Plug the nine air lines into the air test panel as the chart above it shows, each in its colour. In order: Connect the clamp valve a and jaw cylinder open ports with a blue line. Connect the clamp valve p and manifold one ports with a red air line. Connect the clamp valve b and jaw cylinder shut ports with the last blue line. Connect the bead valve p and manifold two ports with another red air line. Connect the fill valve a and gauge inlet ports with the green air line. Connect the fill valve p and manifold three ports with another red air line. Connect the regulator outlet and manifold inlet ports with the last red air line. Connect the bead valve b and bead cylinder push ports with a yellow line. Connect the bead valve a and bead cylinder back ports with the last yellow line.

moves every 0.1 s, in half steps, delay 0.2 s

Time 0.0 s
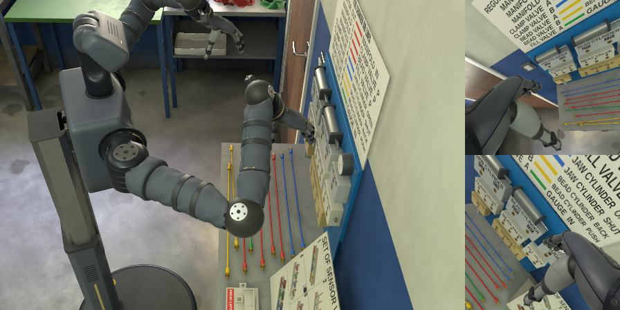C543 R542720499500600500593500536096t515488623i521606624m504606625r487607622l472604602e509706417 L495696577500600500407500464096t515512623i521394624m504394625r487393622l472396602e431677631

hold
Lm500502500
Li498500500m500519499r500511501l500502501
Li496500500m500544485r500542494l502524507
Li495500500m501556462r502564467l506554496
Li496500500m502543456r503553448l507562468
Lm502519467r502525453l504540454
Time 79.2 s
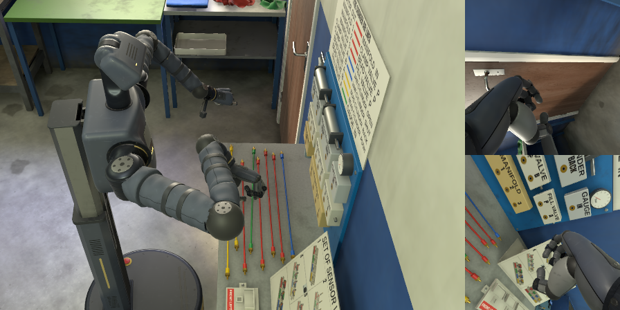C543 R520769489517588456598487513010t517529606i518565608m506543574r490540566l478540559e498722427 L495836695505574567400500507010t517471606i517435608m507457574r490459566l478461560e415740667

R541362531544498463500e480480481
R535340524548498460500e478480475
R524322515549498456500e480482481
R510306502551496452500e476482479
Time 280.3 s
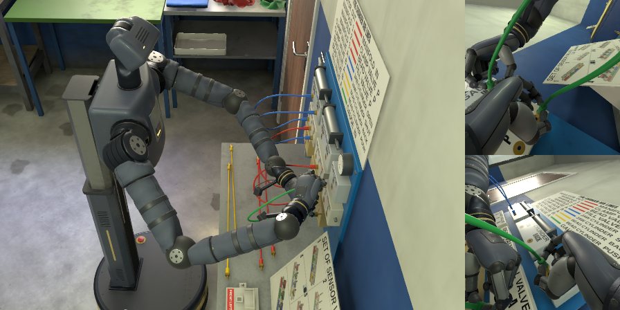C543 R569760492566553553498430572002t518535606i519558609m507545562r490544556l478543550e468780444 L569788486566553446502570571003t518466606i519442608m507455562r489457555l478458550e506763600

hold
hold
hold
hold
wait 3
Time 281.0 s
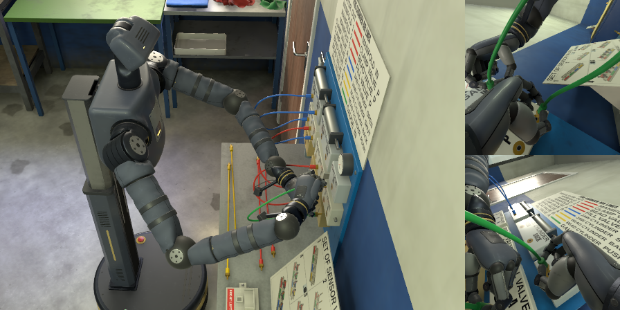C543 R569760492566553553498430572001t518535605i519558609m507545562r490544556l478543550e468780444 L569788486566553446502570571003t518466606i519442608m507455562r489457555l478458550e505763600

R502500501500498500500 L502500501
R510500502502494505500t502508497i502490494m500500501l500499500 L509500499498500499500
R518502503503490508500 L516500498
R519500502501492507500 L515500500
R514500502 L513500501
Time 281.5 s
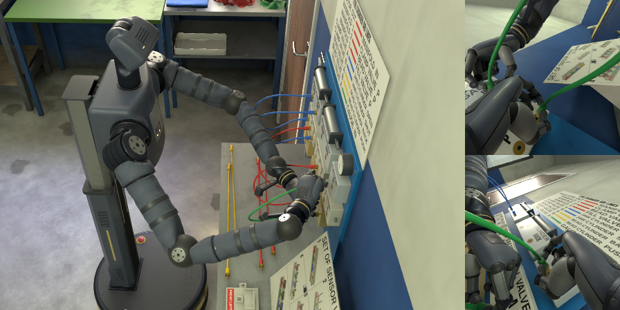C543 R570760492562554556498429571001t518535606i520558609m507545563r490544556l478542550e471778446 L570788486566552446502571571003t518466606i519442607m507455562r489457555l478458550e505764599

R509496499 L508498501
R506498501 L506496501
R506498501 L506498501
R509500499501502498500 L507500499500498500500
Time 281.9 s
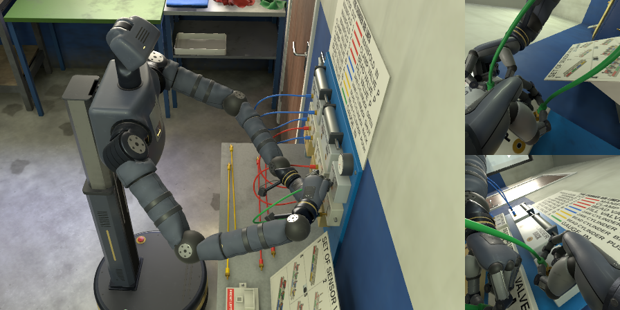C543 R573760492560555557497429571001t518535606i521558609m507545563r490544556l478542550e474777447 L572788486566552446502571571003t517466606i519442607m507455562r489457555l478458550e505762598

R508500497501506494500t501509496i500489493 L506500501498494495500
R506498496500512489500t501510495i500488492 L504500502498490490500t501493497i501507496
R506498496501514487500t501511495i501487491e479514493 L503500503500490489500t500493497
R507500494501514487500t500513494i502486491 L503500503501492492500
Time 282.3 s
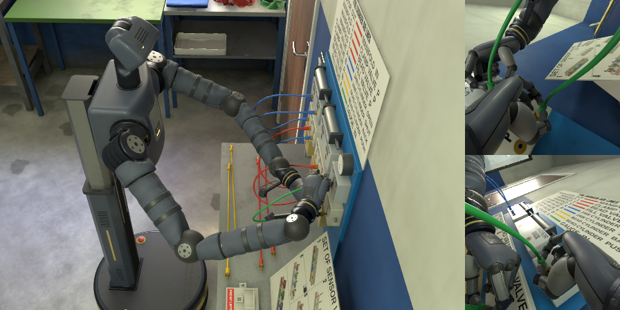C543 R573759492565553555497429571002t520535606i519558608m507545563r490544556l478542550e473778447 L573788486570549448502571570003t518466606i519442607m507455562r489457555l478458550e504765597

R506502496500512489500t500515493i503486491 L505500504501492494500
R504500495499512491500 L505500504501492494500
R503500497500510489500t500512494i501487492 L506500502501492494500t500491495i501509495
R502500496500510489500t500510495i501488493 L504500502501494494500t501489494i502510494
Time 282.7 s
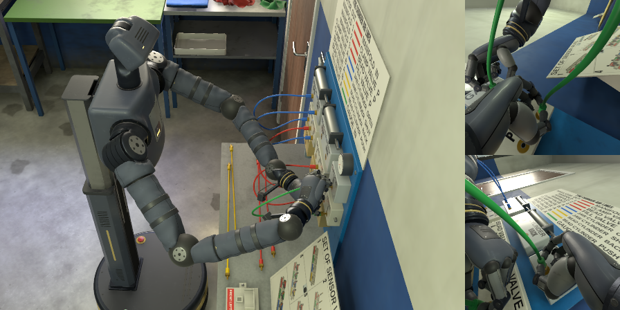C543 R574759491573547549498429571002t520535606i519558608m507545563r490544556l478542550e469781446 L574787487575545453502571571003t518467606i519442607m507455562r489457555l478458550e503767597

Rt500512495i501487492 L504502502500496496500t501487493i503512493
Rt500507497i498491494m500500499 Lt501485492i503514491
Rt500509496 Lt500487493i500513492
Rt500511495i502489494 Lt501486493i497512492
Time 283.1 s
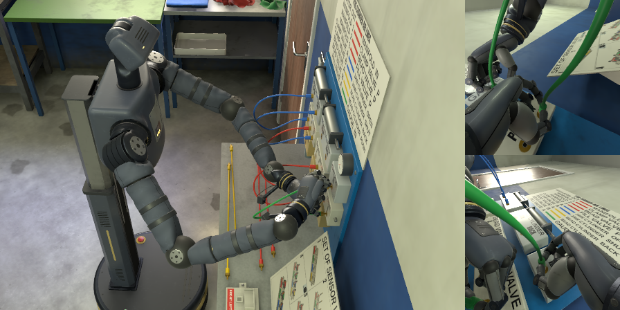C543 R574758491578543546497430571002t520534607i518558608m507545563r490544556l478542550e468783447 L574787487578543455502571571002t518466606i524443607m507455562r489457555l478458550e503768597

Rt500512494i502488493 Lt503485492i500514490
R503500499t501513493i503487492m500500501 L503498499
Rt501514492i503486491 Li502514491
hold
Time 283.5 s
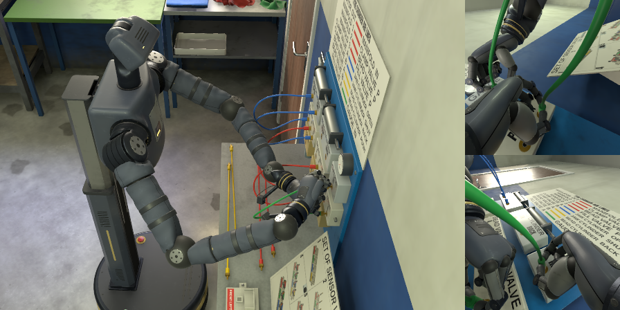C543 R574758491578543546497429571003t519534607i518558608m507545562r490544556l478542550e468783447 L574787487578543455502571571003t518466606i518442607m507455562r489457555l478458550e503768597

hold
Rt500512494i502488492
Rt500507497i501492495m500500499
R506500501 L506502501
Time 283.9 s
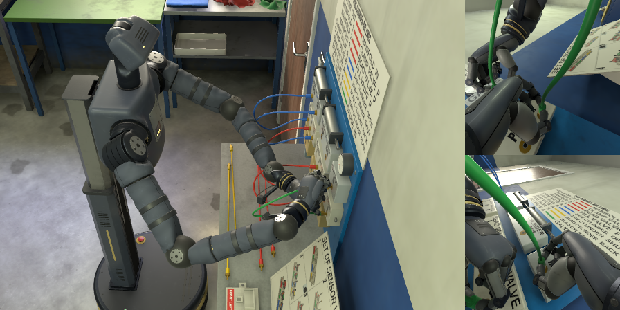C543 R574758491578543546497429571002t520534606i519558608m507545563r490544556l478542550e468783447 L574787487578543455502571571003t518466607i518442607m507455562r489457555l478458550e503768597

R509500499t500509496i502491494 L511502500
R513500501t500510495i502489494 L514502502
R514502502t500509496i501491495 L516502503t500489494i502510494
Rt500503499i499497499 Lt500496498i501504498
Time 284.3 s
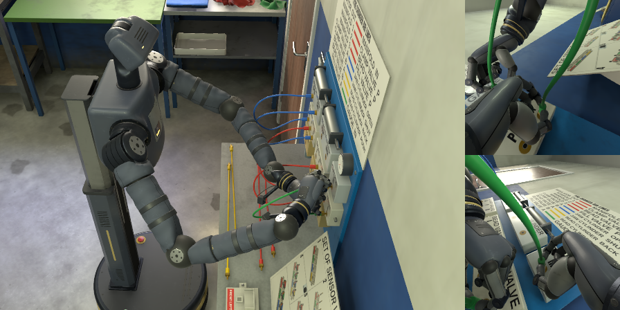C543 R575758490578543546497429571003t519534606i520558608m507545562r490544556l478542550e468783447 L574787487578543455502571571003t519466606i518442607m507455562r489457555l478458550e503767596

R510502502t500499500i499501500 L510502502t500501500i500499500
Rt501497500i500502500 Lt500502500i500498500
Rt501496500i500504500 Lt499504501i499497500
Rt500496501 Lt499504501i499497500
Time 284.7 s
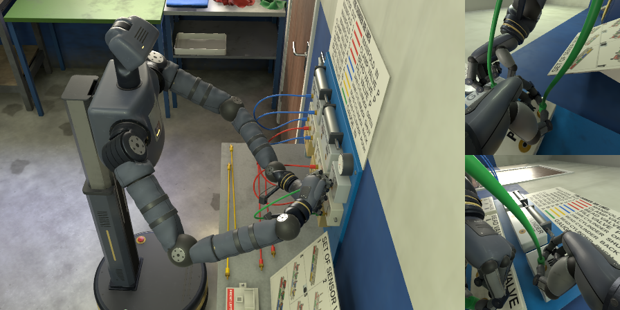C543 R576758490578543546497429571004t520533606i519559608m507545562r490544556l478542550e469782448 L576787487578543455502571571005t520467606i518441607m507455562r489457555l478458550e503767595

Ri499504500m500500501 Lt499502500i499497501
R499500502t499500500i499502500m500499505r500499502l500499501 Li499497502
R497500501t498501500m500500507r500498504l501498505 L496500498m500501505r500501502l500501501
R486502503502504496500m500500506r500498505l501497505 L486500498500496496500m500501506r500502506l501502505
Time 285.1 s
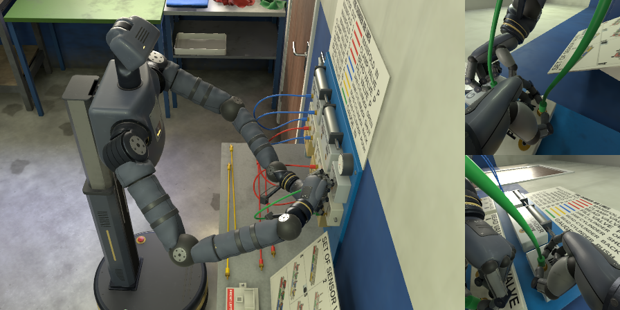C543 R576758491577543546497429571010t520529607i519564608m507545563r490543556l477541551e470782448 L576787487578543455502571571010t519471607i518438607m507455562r489457555l478458550e503767595

R472502503501508492500m499500506l501499506 L475502498499492493500t499499500i500499500m500500506r500502504l500502504
R468500504m499499505r500497504 L472502499m500500506r500502507l501502506
R475498502499502497500m500499504r500498504l501500503 L476500500501498498500m500500505
R488500502m500499503 L488500502m500501505r500501505l501500504
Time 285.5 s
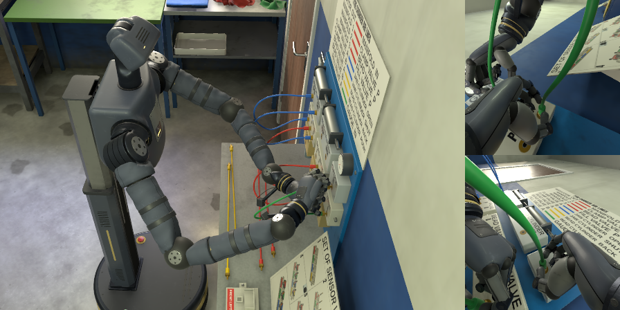C543 R572759491581540543497429570008t518530607i518564608m506544572r490541561l478539557e464786447 L572787487581540457502571570009t518470607i518436608m507456569r490459561l478460555e502770596

Rr500500502l501500502 Ll500500502
Rm500500501r500500502l500500501 Ll500500502
Rt500504500i500496500r500501502 Lt500496500i500504500
Rt499505500i500495500 L497498501t500495500i501505500
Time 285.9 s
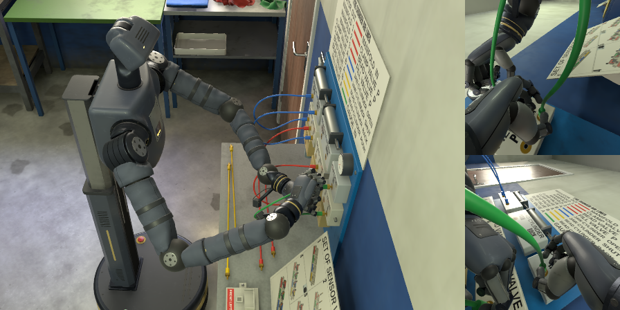C543 R571759491581540543497429571008t518530607i518564608m506543574r490539565l479539559e463786446 L571788487581540458502571571009t518470607i518436608m507457574r490460565l478461559e502770597

Ri500495500
Rt500499499i500499499 Li501505500
Rt500501498i500497498m500500499r500500499 Li500503500
Rm500500498r500500498l501500499 Lt500499500
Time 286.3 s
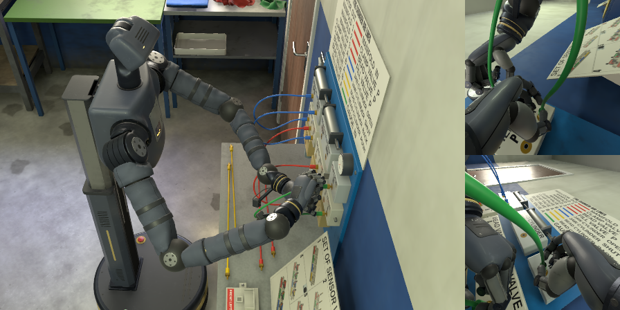C543 R570759491581540543497429571002t517534607i518559608m506543574r490540566l478539559e463786446 L570787487581540458502571571001t518465607i519441608m507457574r490460566l478461560e502770597

Rt500503499i500496499m500500497r500500497l501501498 Lt500498500
Rt501504499i501496499 Lt500499498i500504498m500500499l501500499
Rt500502501i500500501m500500502r500500502l500500501 Lt500498500i500501500m499500500l501500500
Rt501505499i501497499m500500502r500500501l500500501 Lt500497498i501504498m500500499l500500499
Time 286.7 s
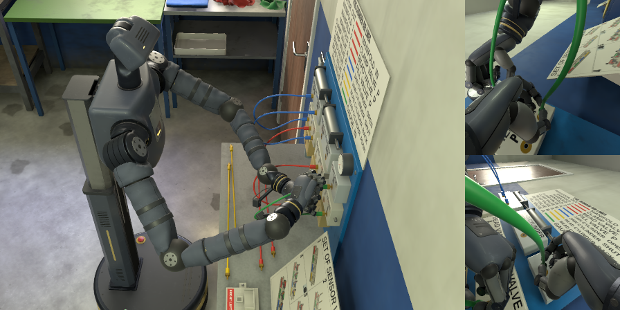C543 R571759491581540543497429571000t518536605i519556606m506543571r490540564l479540558e463786446 L571787487581540458502571571000t518464606i519444608m507457574r490460566l479461560e502770598

Rt501510495i501492496m500500498r500501498l500500499 Lt500494497i501506497m500500497r500500497l500500498
Rt501508496i501492496r500500497 Lt500493496l501500497
Rt500503499i500496499r500500497l501500497 L502500501t500494497m500500497
R504500500i500497499m500500497r500500497l501501498 L506500501t500495498i501504498m500500497r500500497l501499497
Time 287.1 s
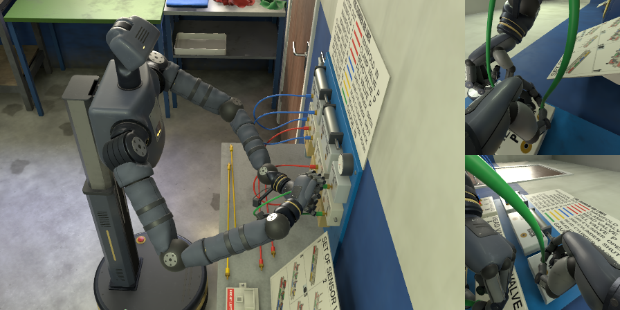C543 R571759491581540543497429571000t518538605i519555606m506543571r490541563l479540557e463786446 L571787487581540458502571571000t518463606i519445607m507457571r490460564l479461558e502770597

R512500498t500502499m500500497l501501498 L514500502t500496499m500500497e503494493
R516500498i500498499m500500497r500500497l500500498 L521502502t500497499i501503499m500500497r500500497l500500498e504492491
R520502500m500500497r500501497l500500498 L528504506i500503499m500500497r500499497l500500498
R524506500m500501498l500500498 L533504505m500500497
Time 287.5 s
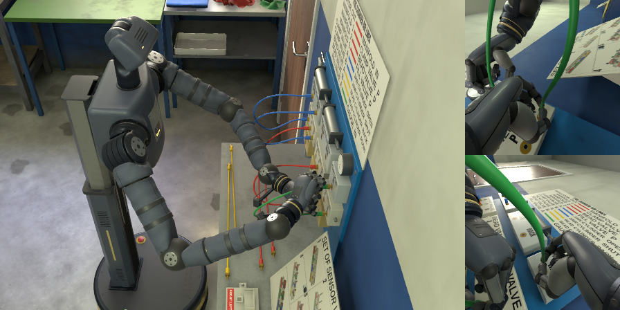C543 R571758491581540543497429571000t518537605i519555606m507543567r490541560l479540555e464786446 L571787486581540457502571571000t519463605i519445607m507456568r490460561l479460555e502769596

R529506497t500504499i501496499m500501498 L534504506t499496499i500504499m500500497r500499498l500499498
R533508499t500506499i501495499m500501498r499501498l500501498 L533504510t499494499i501505499m500499498r500499498
R535508500t500508498i501493498 Li501505498m500499498
Rt500509498i501493498m500501498 Lr500499499l500499499
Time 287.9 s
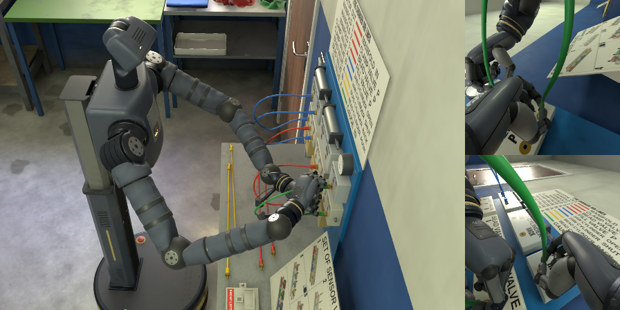C543 R572758490581540544497429571000t519537603i520554605m507544565r490542558l479541552e466786447 L573787486581540457503571571000t519463604i519446606m507456565r490459558l478460552e502769595

Ri501492498r500501499 Lr500499499
Rt500510498 Ll500499499
Ri501492498 L521506507r500499499
R526506500 L519504506m500499499
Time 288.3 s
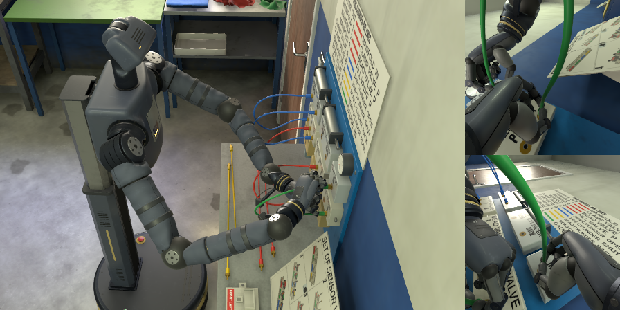C543 R572758490581540544497429571000t519537603i520554605m507545563r490543556l478541551e466786448 L573787487581540457503571571000t519463604i519446606m507455563r490458557l478459551e502769595

R521506502 L515504505t499495499i500505499
R519506502t499505499i499496499m500499502r500499502l500500501 L514504504t499498500i500501500m500500502r500500502l500501501
Rt499497502i498504501m500498507r500499504l501498505 Lt499504502i499495501m500502507r500501504l501502505
Rt499492503i497510502m500500508r500498508 Lt499508503i499490501m500501507r500501506
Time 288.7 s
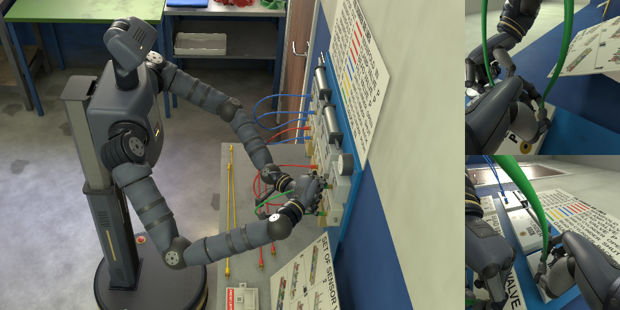C543 R572758491581540543497429571000t519538604i521554606m507545563r490542556l478541551e465786447 L573787487581540457502571571000t519463605i519446607m507455563r490458556l478459551e502769596

Rt499491503i498511502m500499509l501498507 Lt498509504i498490502r500501504l501501507
Rt498490505i498511503 Lt498509504i499490502m500500502
Rt497491503i499504501r500500502 Lt497509502i500497500m499500505r500500502
Rt497491503r500500502 Lt496509502l500500501
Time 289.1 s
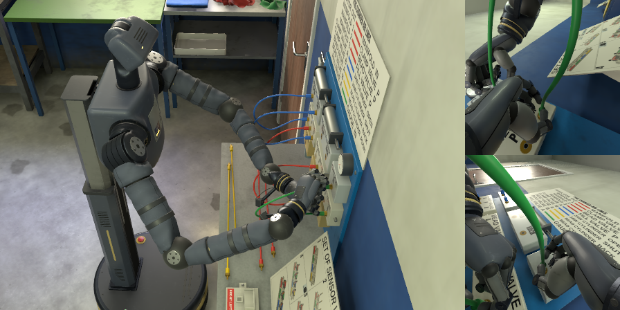C543 R573758491581540543497429571006t520533604i518565608m507543573r490540564l479539559e466786448 L573787487581540457502571571006t520467605i517435608m507456570r490459562l479461558e502769596

Rt496492503i500498500 Lt499502500i500501500r500500502
Rt495492504 Lt500498499m500500501r500500502
Rt499500501
Rt501504499 Li500501500
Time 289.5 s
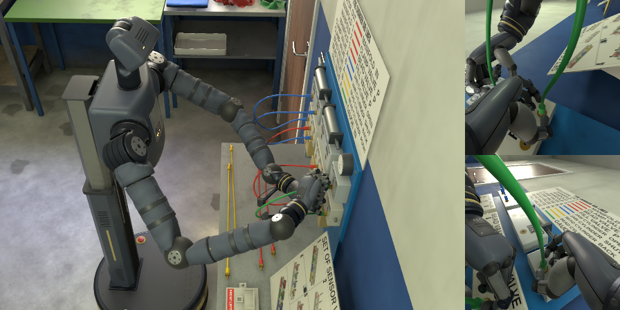C543 R575759491581540543498429571014t516525607i517565608m507543574r490540566l479539560e466786448 L575788487581540458502571571013t517473607i518434608m506456574r490459564l479461559e502769596

L497498501t501499500r500501501
hold
hold
L500502500
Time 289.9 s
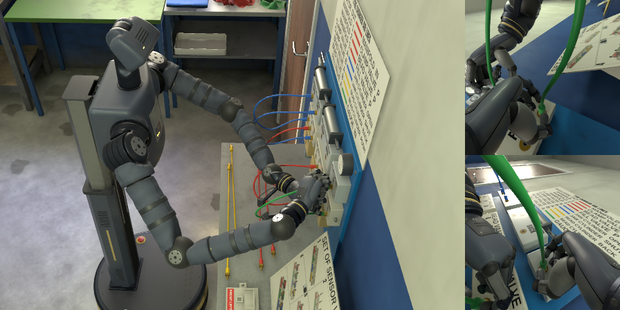C543 R574759491581540543497429571011t517528607i517565608m507543574r490540566l479539560e466786448 L574787487581540458502571571011t518472606i518435608m506456574r490460566l479461559e502769596

R500498500 L498502499
L498500499
hold
hold
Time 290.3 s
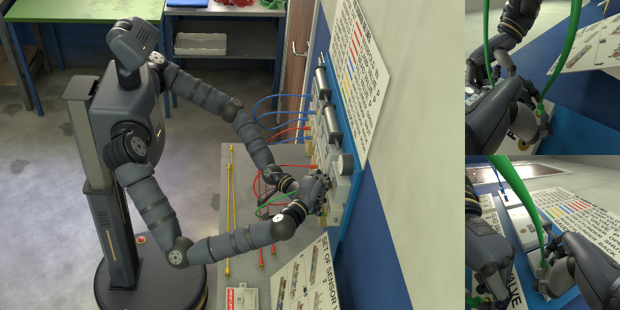C543 R574759491581540543497429571010t517529606i517565608m507543574r490540566l479539560e466785448 L574788487581540458502571571011t518471606i518435608m506456574r490460566l479461559e502769595

R481492489498506504500e474490474 L480488511501494503500
R461484479497512507500 L459478524502488505500
R454490471493518510500 L440476544505482509500e520476561
R460506466493522512500 L431480564508478512500e521468568
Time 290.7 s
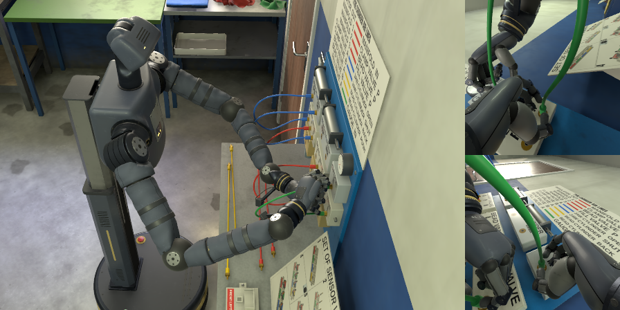C543 R571757488581543539502430572010t517529606i517565608m507543574r490540566l479539560e462784443 L571786489582542461497570571011t518471606i518435608m506456574r490460566l479461559e503769600

R472522464493524512500 L432488577509476515500e514472569
R480532465493524512500 L436492583511476516500e508480562
R482538466492524514500 L438496584511474516500e502490555
R479540467492524514500 L436498583510474513500e498496545
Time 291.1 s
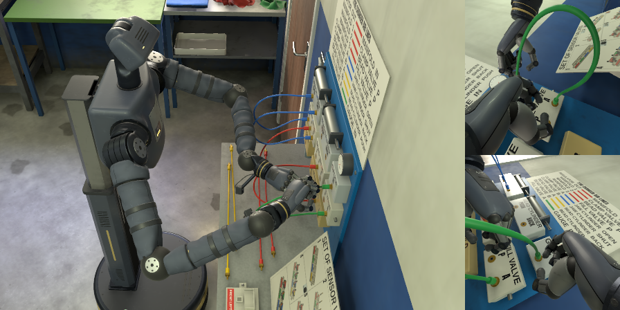C543 R564761480582552522521435573010t517529606i517565608m507543574r490540566l479539560e449778432 L556783505583552478479565573011t518471606i518435608m506456574r490460566l479461559e506763614

R478546471492526514500 L436502583508474512500e494502539
R476554474490526513500 L438508584509474515500e492508534
R475558478489524515500 L440514583509472515500e490514528
R474562480491524516500 L442518584509472515500e489518521
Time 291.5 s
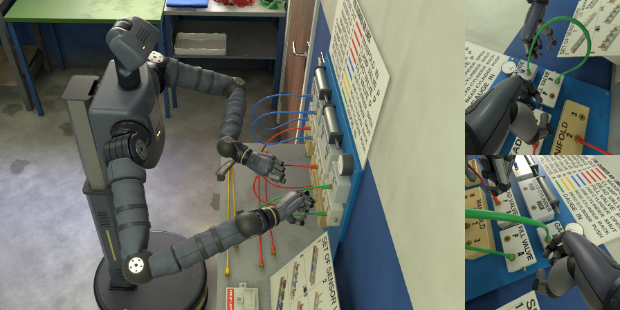C543 R560772473579561504541443572010t517529606i517565608m507543574r490540566l479539560e440769425 L542784523579561496460557572011t518471606i518435608m506456574r490460566l479461559e505764624

R474564480492526514500 L443522582509472515500e487522520
R472568479492528514500 L445524583509472515500e485524520
R471568481491528516500 L447528582509470515500e486524518
R472568488491528516500 L453532584509470515500
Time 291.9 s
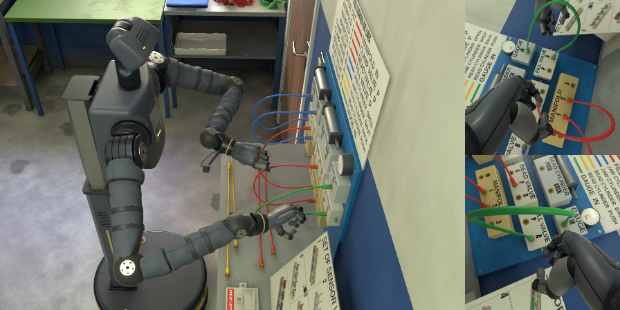C543 R554786468571569486559453566010t517529606i517565608m507543574r490540566l479539560e434778428 L529789542571569515441547565011t518471606i518435608m506456574r490460566l479461559e502768629

R473566493489528515500 L462538588509472515500
R474564495489528515500 L469542591510472513500
R475558502490526513500 L476544592508472512500e475518544
R476556505492524514500 L483546591508474512500e472510549
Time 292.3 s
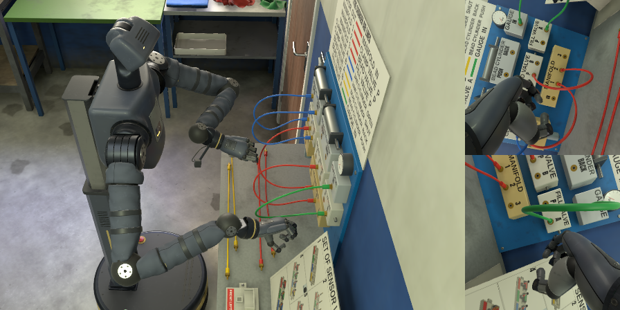C543 R547800465559574468576464555010t517529606i517565608m507543574r490540566l479539560e429791438 L520797561559574533424536555011t518471606i518435608m506456574r490460566l479461559e497774636

R477556508492524514500 L491550592508474512500e467508557
R480552511490524513500 L495552592508474512500e463506560
R480550515490522513500 L500554591508476512500e462502562
R482546516493522512500 L504554591508478512500e460498561
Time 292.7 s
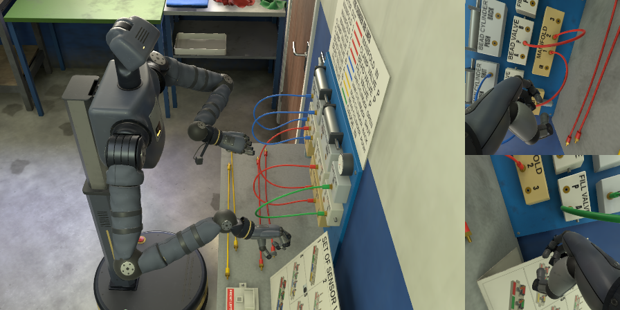C543 R542812466544577454587475542010t517529606i517565608m507543574r490540566l479539560e428801450 L516808581544577546413525542011t518471606i518435608m506456574r490460566l479461559e490776648

R481544518493522512500 L509554591508478512500e459494559
R482542521493522512500 L511554590508478512500e462490553
R485544524493522512500 L517556588508478512500e464488548
R488544528493522512500 L524558586507478514500e470488539
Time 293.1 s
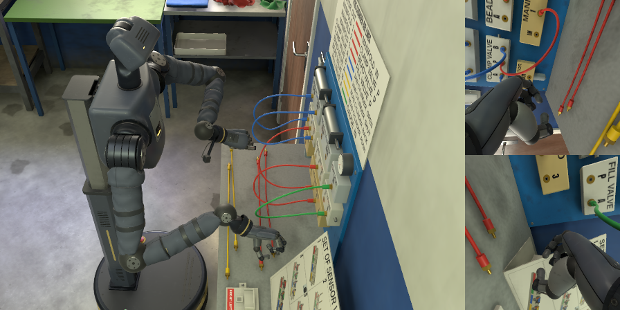C543 R537822469529577444595485529010t517529606i517565608m507543574r490540566l479539560e429809461 L517819601529577557405515528011t518471606i518435608m506456574r490460566l479461559e481774660

R493546536492522514500 L537558581506478511500e480490526
R501546548492522514500 L550554572506478511500e493494512
R517536562493518510500 L568540538506480511500e515500485
R531526570495514507500e563502551 L585524504505486509500e536506461
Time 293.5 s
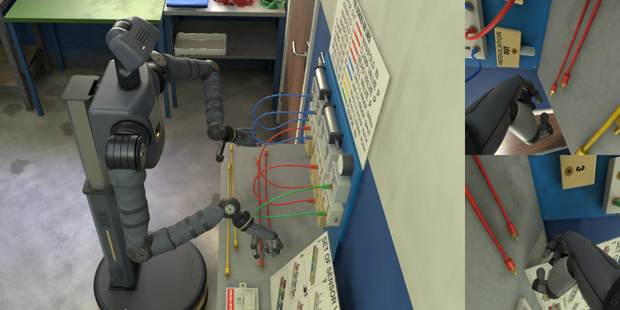C543 R535832476512576436599495513010t517529606i517565608m507543574r490540566l479539560e433814475 L524832619512576564401505512011t518471606i518435608m506456574r490460566l479461559e477772666

R532514562496510505500e565492521 L576510485503492503500e539506456
R526508542498506504500e554490506 L555504483501494503500
R512502523e530492502 L529500489
R502500510e511498500
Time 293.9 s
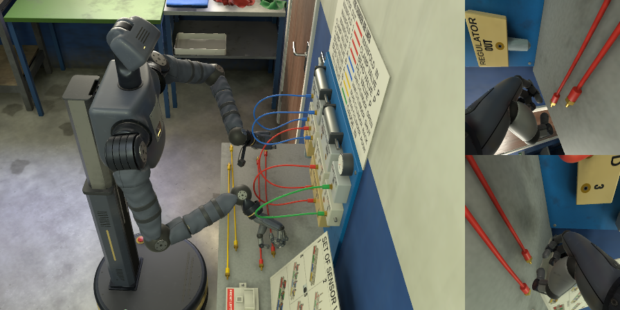C543 R541835489504574433600499505010t517529606i517565608m507543574r490540566l479539560e445813482 L539835618502574567400500504011t518471606i518435608m506456574r490460566l479461559e484773658

R499498502500500500500e503500499
hold
hold
hold
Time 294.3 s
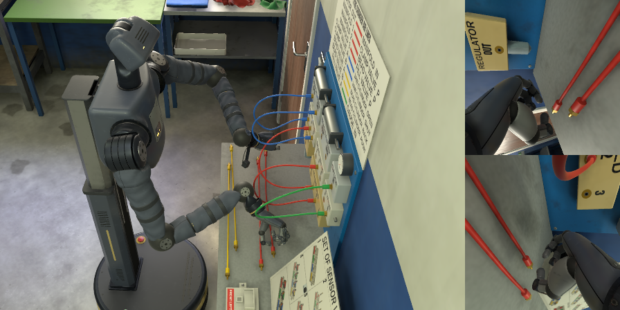C543 R541835490503574433600500505010t517529606i517565608m507543574r490540566l479539560e447813482 L540835618502575567400500504011t518471606i518435608m506456574r490460566l479461559e484773658

R498516499 L501514498
R498530499500502500500 L501528498503500499500
R501536498 L499534497
R503530499 L500530500
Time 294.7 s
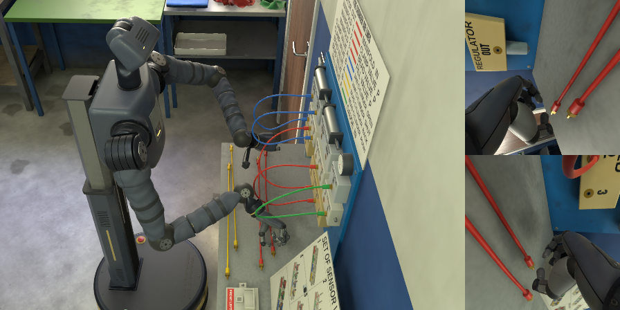C543 R541838490503574433600500504010t517529606i517565608m507543574r490540566l479539560e446813482 L540838618502574567400500504011t518471606i518435608m506456574r490460566l479461559e484775656

R500524500 L500524500
R499518502 L498520499
R500510500 L498512499
R498506499
